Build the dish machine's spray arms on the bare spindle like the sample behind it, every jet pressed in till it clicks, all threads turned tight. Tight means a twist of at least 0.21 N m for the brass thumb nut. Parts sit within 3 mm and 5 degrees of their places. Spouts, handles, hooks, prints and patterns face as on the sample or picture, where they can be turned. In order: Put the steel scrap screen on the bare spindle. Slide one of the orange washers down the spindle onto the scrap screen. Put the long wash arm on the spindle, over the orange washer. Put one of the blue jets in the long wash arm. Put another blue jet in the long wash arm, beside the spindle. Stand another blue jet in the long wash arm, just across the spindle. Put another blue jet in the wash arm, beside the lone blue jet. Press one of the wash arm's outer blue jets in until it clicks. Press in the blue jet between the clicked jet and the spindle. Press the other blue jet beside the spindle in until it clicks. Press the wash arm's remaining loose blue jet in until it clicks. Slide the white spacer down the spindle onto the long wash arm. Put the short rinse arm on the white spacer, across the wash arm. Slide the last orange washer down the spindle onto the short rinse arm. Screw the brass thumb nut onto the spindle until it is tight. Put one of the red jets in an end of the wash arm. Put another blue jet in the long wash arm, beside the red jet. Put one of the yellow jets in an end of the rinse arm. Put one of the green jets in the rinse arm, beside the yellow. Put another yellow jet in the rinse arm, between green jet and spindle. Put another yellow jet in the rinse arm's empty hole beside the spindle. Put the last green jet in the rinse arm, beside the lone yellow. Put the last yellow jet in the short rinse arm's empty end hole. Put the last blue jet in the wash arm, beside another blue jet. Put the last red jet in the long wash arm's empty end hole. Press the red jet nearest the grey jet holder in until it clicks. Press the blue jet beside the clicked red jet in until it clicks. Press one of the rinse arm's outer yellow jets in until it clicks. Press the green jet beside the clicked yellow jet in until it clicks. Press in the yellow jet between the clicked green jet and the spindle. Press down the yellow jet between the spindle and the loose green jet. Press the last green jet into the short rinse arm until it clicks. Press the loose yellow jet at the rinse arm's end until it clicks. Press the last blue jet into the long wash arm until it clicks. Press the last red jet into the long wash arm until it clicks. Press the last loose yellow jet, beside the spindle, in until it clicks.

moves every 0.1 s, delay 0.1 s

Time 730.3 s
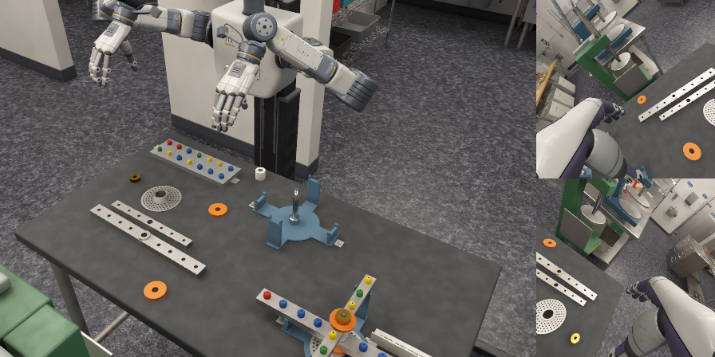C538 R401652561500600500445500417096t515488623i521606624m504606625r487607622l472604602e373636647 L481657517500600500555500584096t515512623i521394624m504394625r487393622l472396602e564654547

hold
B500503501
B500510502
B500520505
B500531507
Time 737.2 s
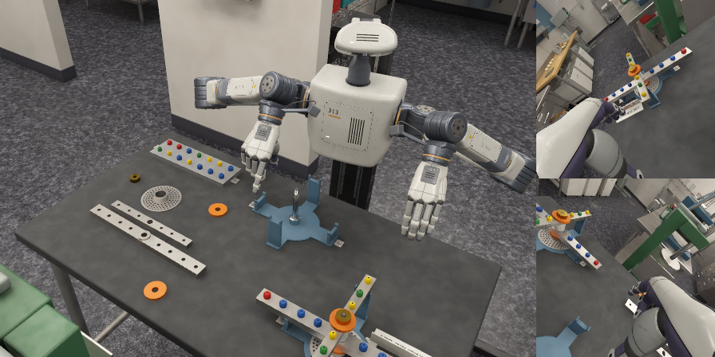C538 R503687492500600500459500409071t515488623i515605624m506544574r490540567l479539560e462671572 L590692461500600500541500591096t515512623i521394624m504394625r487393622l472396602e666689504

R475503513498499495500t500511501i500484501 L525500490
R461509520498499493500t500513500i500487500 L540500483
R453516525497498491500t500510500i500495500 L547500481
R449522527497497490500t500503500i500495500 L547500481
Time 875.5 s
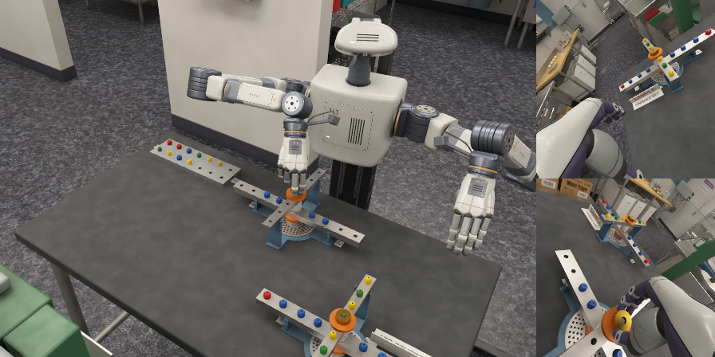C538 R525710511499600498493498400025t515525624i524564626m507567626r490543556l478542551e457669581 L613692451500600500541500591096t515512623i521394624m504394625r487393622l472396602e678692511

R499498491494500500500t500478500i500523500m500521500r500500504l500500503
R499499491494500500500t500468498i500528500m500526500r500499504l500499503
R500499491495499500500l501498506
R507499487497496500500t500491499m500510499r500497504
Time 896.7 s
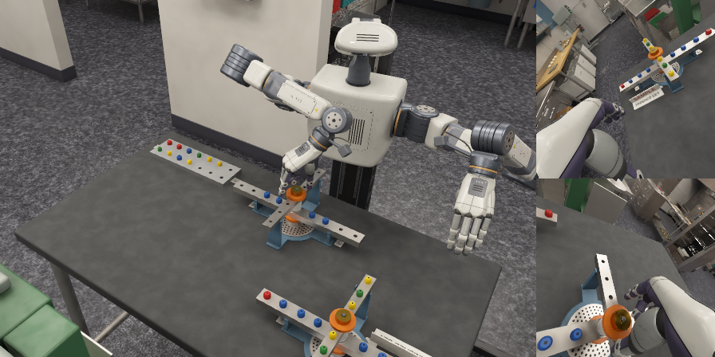C538 R526712511499600500404499471054t508501626i518598626m505543583r490542561l479540555e486647568 L613692451500600500541500591096t515512623i521394624m504394625r487393622l472396602e678692511

Rt506490498r500500502l500500504
Ri499502499m500500498r500500502l500500502
Rr500500502
R500498500t500513501i500492500r500499503
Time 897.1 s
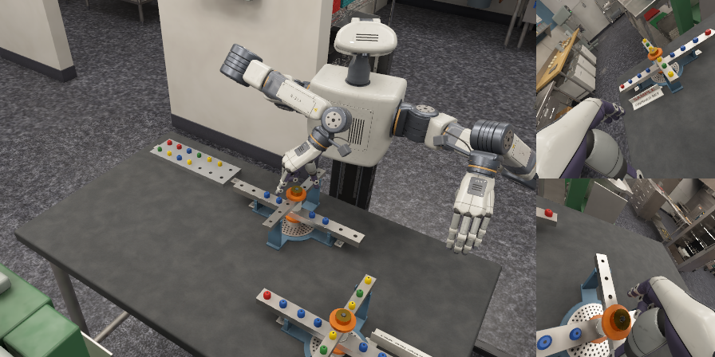C538 R525712511499600500404499471070t515488623i515602625m506544575r490541564l478539560e486647568 L612692451500600500541500591096t515512623i521394624m504394625r487393622l472396602e678692511

R497489503500499500500t500511501i500488500
R490482509500497500500t500514500i500488500e491489517
R476485521500491500500t500512500i500488500e477483534
R463495533500486500500t500514500i500486500e460489547
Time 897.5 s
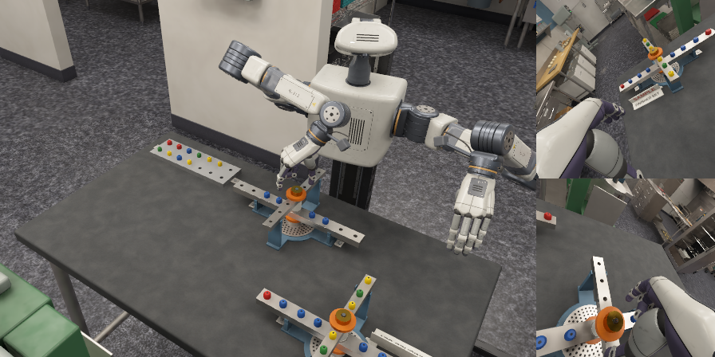C538 R523708513499600500405499469050t515502624i515590625m506543574r490540566l478539560e484646571 L613692451500600500541500591096t515512623i521394624m504394625r487393622l472396602e678692511

R454503540500483500500t500514500i500487500e448501553
R452506542500483500500t500512500i500489500e444513556
R452508541500483500500t500508500i500495500e444521559
R453508541500483500500t500502500i500497500e447529564
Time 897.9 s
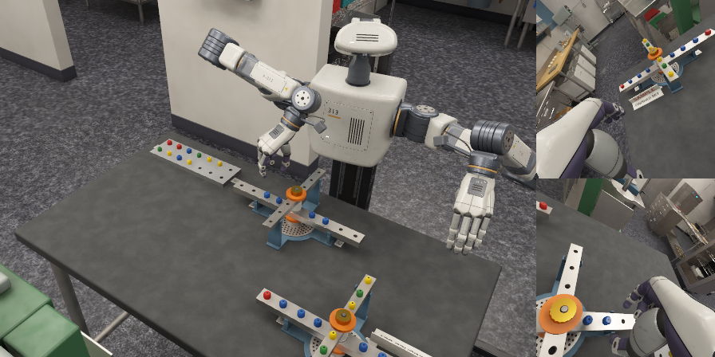C538 R507708528499600500414499449026t515518624i515575625m506543574r490540566l478539560e468645590 L612692451500600500541500591096t515512623i521394624m504394625r487393622l472396602e678692511

R454509541500483500500t500502500e450537569
R453509541500483500500t500505499i500492499m500500499r500500499l500500499e454550572
R453510541500483500500t499500500i500499500m501500500r500499500l501500500
R453511540500483501500t501510498i501490498m500500499r500500499l501500499
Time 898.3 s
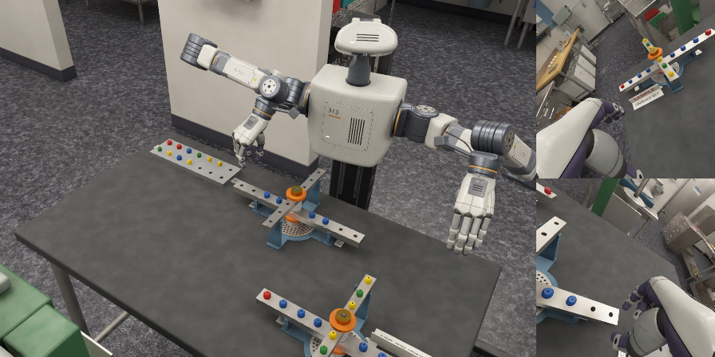C538 R490712544500600499428499431020t515522624i516570625m506543574r490540566l478539559e449658616 L613692451500600500541500591096t515512623i521394624m504394625r487393622l472396602e678692511

R453511540500483501500t500499501i499503501m500500501r500500501l501500500
R453512541500483501500
R453512541500483500500i499506501
R453512541500482500500t500498500
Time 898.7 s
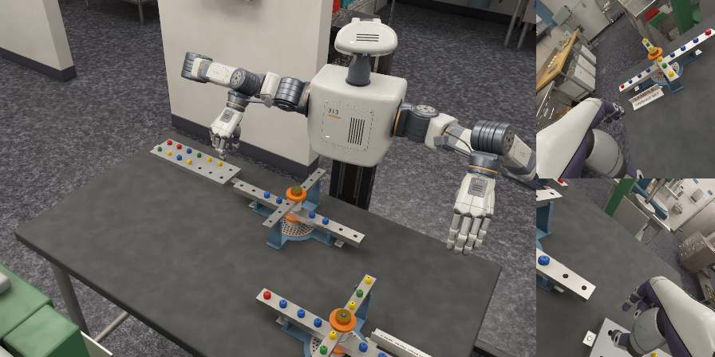C538 R473716560499600499444498417020t515522625i515572626m506543574r490540566l479539559e442685646 L613692451500600500541500591096t515512623i521394624m504394625r487393622l472396602e678692511

R453512541500482500500e526575554
R454513541500482501500e530568542
R454514540500483501500e531557533
R453514540500483501500e530545527
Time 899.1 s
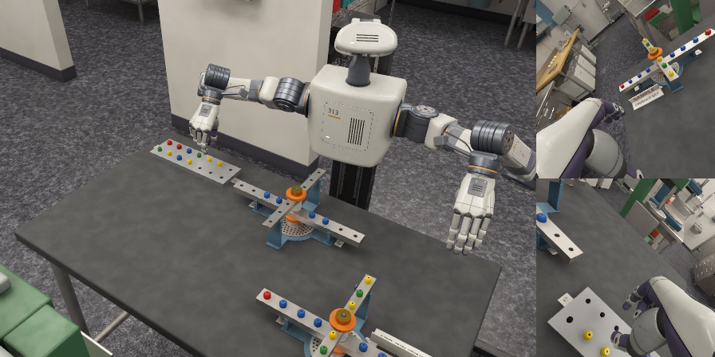C538 R456720576500600498465498406022t515521624i515573626m506543575r490540566l479539559e451714667 L613692451500600500541500591096t515512623i521394624m504394625r487393622l472396602e678692511

R453515541501483501500e526535520
R454516541501482501500e521527513
R455517539500482501500e516519509
R457519536500484501500e512514507
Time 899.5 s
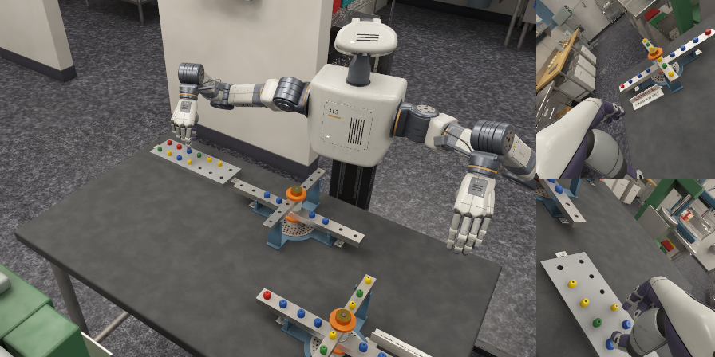C538 R439726591500600498486498401022t515521624i515573626m506543575r490540566l479539559e462729675 L613692451500600500541500591096t515512623i521394624m504394625r487393622l472396602e678692511

R466521529500488501500e509510505
R478520519501492501500
R489513510501495501500
hold
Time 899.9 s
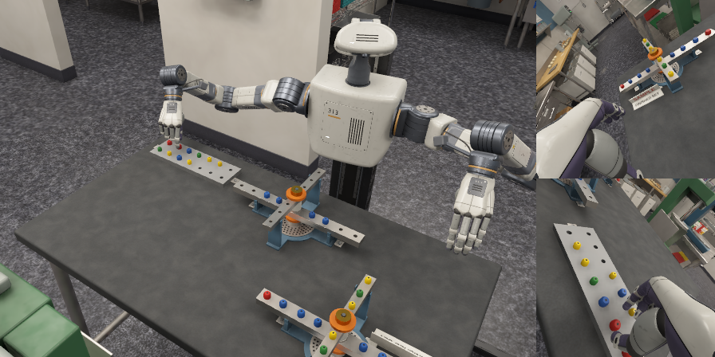C538 R428734602500600498501498400022t515521624i515573626m506543575r490540566l479539559e466733677 L612692451500600500541500591096t515512623i521394624m504394625r487393622l472396602e678692511

hold
hold
R502504500500501500500t500505500i500495500
R503509500
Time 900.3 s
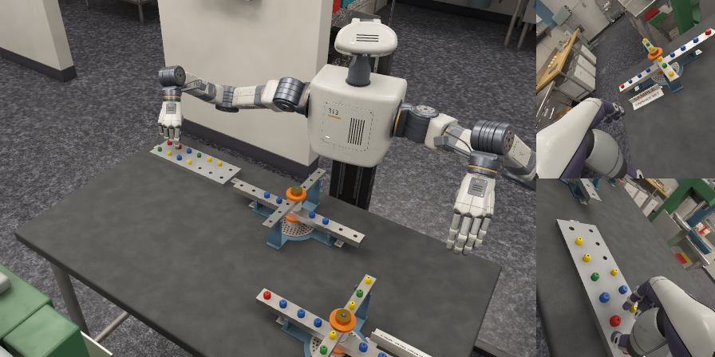C538 R427734602499600498502498400022t515521624i515573626m506543575r490540566l479539559e466733677 L613692451500600500541500591096t515512623i521394624m504394625r487393622l472396602e678692511

R503511500t500505500i500494500
R501509499t500504500i500494500
R500505499t500504500i500494500
Rt500504500i500494500
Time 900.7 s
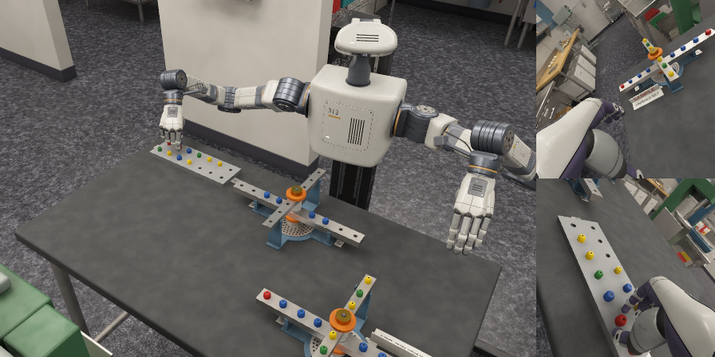C538 R428737602499600498501498400013t515526624i515566626m506543574r490540566l479539559e468734678 L613692451500600500541500591096t515512623i521394624m504394625r487393622l472396602e678692511

Rt500505500i500494500
Rt500506500i500494500
Rt500506500i501494500
Rt500507499i500499499
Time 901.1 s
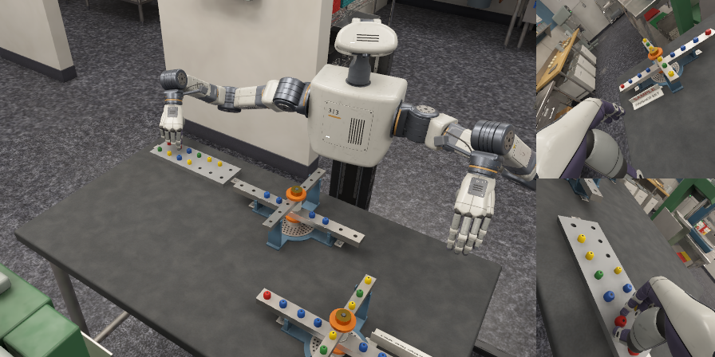C538 R428737602499600499502499400008t515529625i515560626m506543575r490540566l479539559e468734678 L613692451500600500541500591096t515512623i521394624m504394625r487393622l472396602e678692511

Rt500505499
Rt500507498i501492498m500500499r500500499
Rt501511497i502486496m500500497r500500497l500500498
R499502500t501512496i503484495l500500497
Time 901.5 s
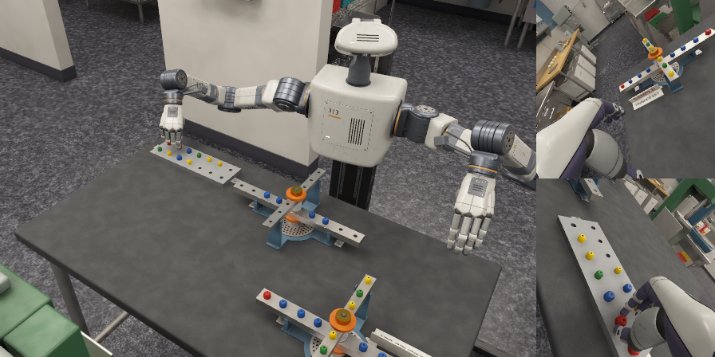C538 R428737602499600499502499400005t515531625i515560626m506543574r490540566l479539559e468734678 L613692451500600500541500591096t515512623i521394624m504394625r487393622l472396602e678692511

R499501500t501512497i502487496m500500497r500500497
R499500500t501511497m500500497r500500497l501500497
R500499500i502489497m500500497r500500497
R500492501t501510498i502489497m500500497r500500497l501501498
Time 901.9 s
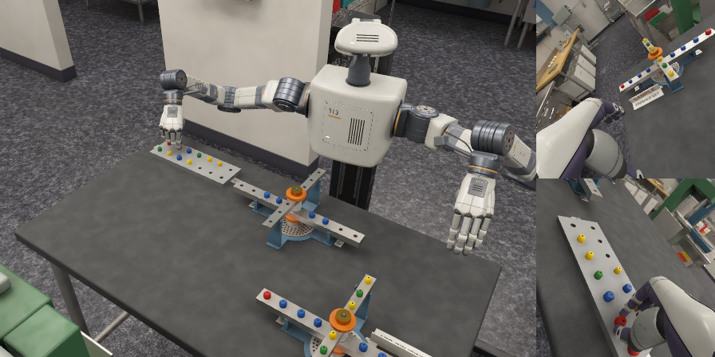C538 R428737602499600498502498400005t515531625i516558626m506544570r490540562l479539556e468734678 L613692451500600500541500591096t515512623i521394624m504394625r487393622l472396602e678692511

R500482501m500500497r500500497l500500498e493495494
R506475496t501509498m500500497l500500498e489492492
R516476487i501490496m500500497r500501498l500501498e489491492
R528479477e489489494
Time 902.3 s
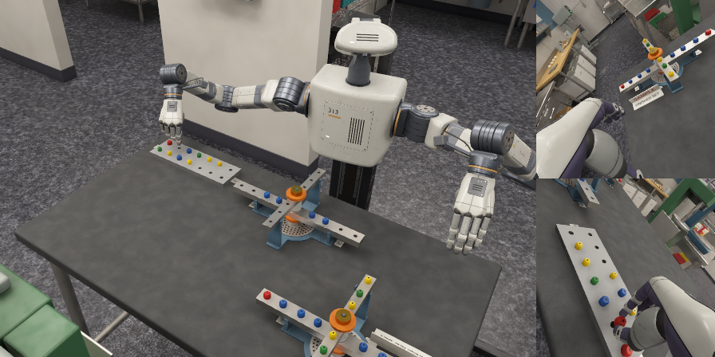C538 R429731601499600498501498400005t515530625i516558626m506544567r491540559l479539553e466733677 L613692451500600500541500591096t515512623i521394624m504394625r487393622l472396602e678692511

R538479469i501491497m500501498e487486492
R544481464r499501499l500501499e484483490
R547482462e482479488
R548484462500500499500r499501499e480475485
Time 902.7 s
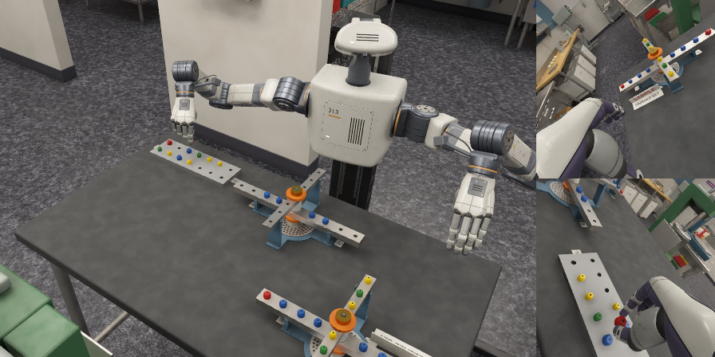C538 R443723589499600499501499400006t515530625i516558626m506545564r490541558l479541552e461728674 L613692451500600500541500591096t515512623i521394624m504394625r487393622l472396602e678692511

R548484462e479470484
R548485462e477465478
R548485462
R548487461
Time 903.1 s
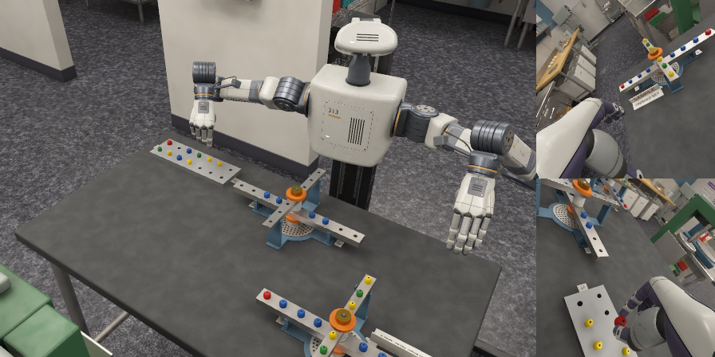C538 R460717575499600499501499400006t515530625i516558626m506545564r490542557l479541552e453716668 L613692451500600500541500591096t515512623i521394624m504394625r487393622l472396602e678692511

R548487461
R548488461
R548488462
R548489461e494439452
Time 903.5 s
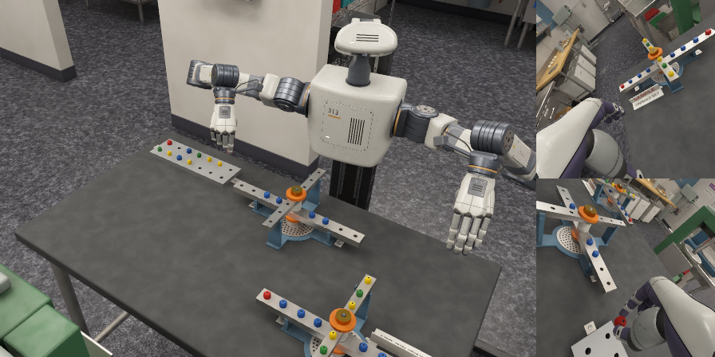C538 R478713559499600499501499400006t515530625i516558626m506545564r490542557l479541552e444697656 L613692451500600500541500591096t515512623i521394624m504394625r487393622l472396602e678692511

R548489461
R547490461
R549491461
R548492461e518450442
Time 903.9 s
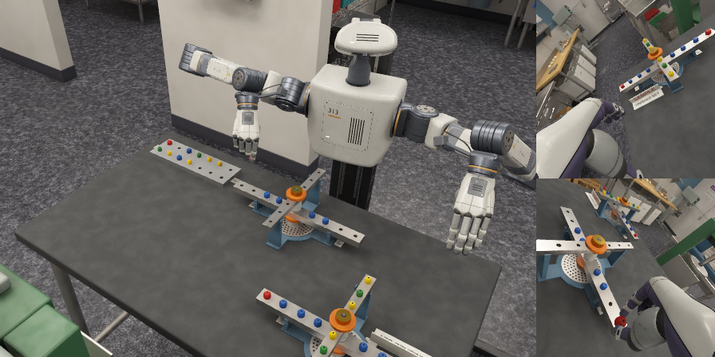C538 R496709544499600499502499400006t515530625i516558626m506545564r490542557l479541552e443674636 L613692451500600500541500591096t515512623i521394624m504394625r487393622l472396602e678692511

R548492460e524453442
R548493461e529459443
R549494461e532466444
R549495461e535472445
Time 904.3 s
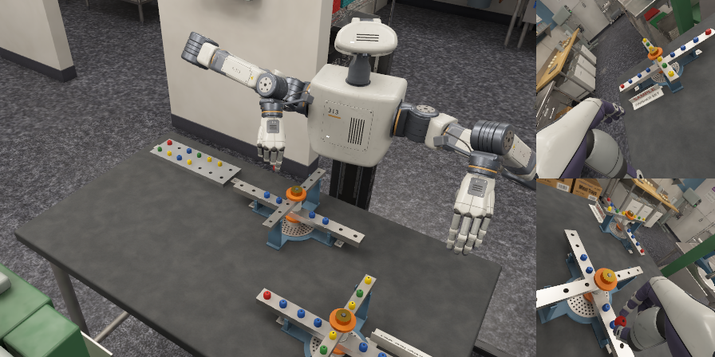C538 R514706529500600499501499400006t515530625i516558626m506545564r490542557l479541552e451656614 L613692451500600500541500591096t515512623i521394624m504394625r487393622l472396602e678692511

R549496460e538477446
R549498461e540482449
R549500461e542486451
R549502461e544491453
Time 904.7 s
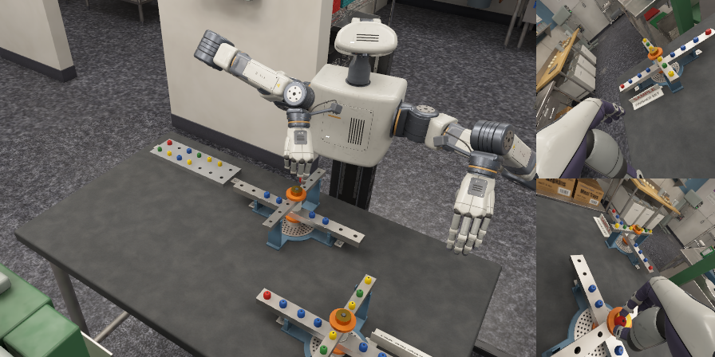C538 R532705513500600499502499400006t515530625i516558626m506545564r490542557l479541552e464647593 L613692451500600500541500591096t515512623i521394624m504394625r487393622l472396602e678692511

R548504461e545496456
R547508461e545501458
R547513462e546505459
R545521464e545510461
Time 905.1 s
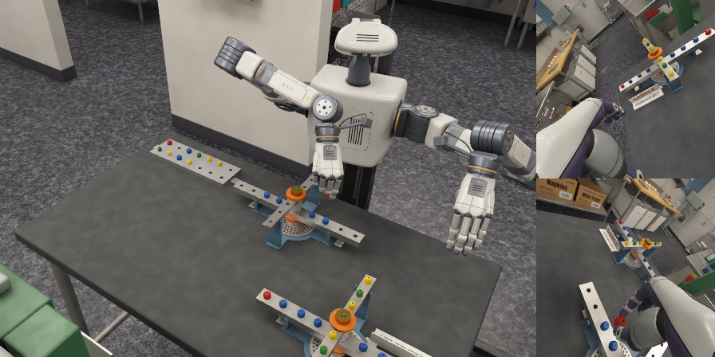C538 R549707498500600499502499400006t515530625i516558626m506545564r490542557l479541552e481645575 L613692451500600500541500591096t515512623i521394624m504394625r487393622l472396602e678692511

R541531467e542515464
R530537474e532519470
R518538484e520517479
R506530493
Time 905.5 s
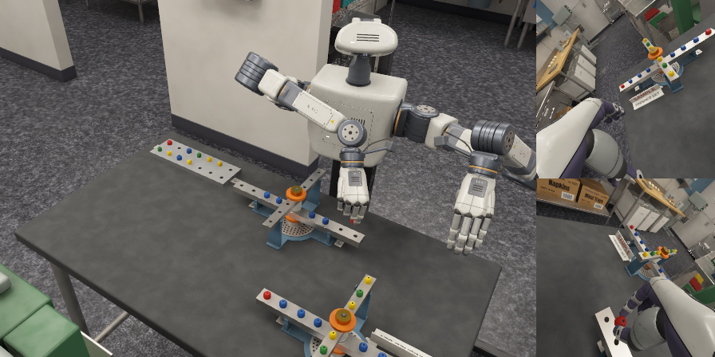C538 R564718486500600499502499400006t515530625i516558626m506545564r490542557l479541552e496650560 L613692451500600500541500591096t515512623i521394624m504394625r487393622l472396602e678692511

R501516498
hold
R500500501
hold
